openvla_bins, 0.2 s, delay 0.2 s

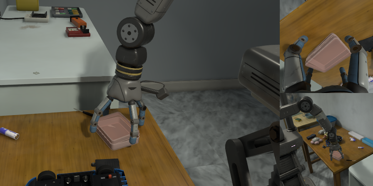R -52 77 731, -19 91 36, -82 5 -57, 119, tips 0 -66 123, 66 0 124, 0 66 123, -66 0 124. Camera 420, 8 -90 -44

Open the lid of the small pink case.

131 126 130 125 126 133 238 128 128 128 128 128 128 128 128 128 128 128 128
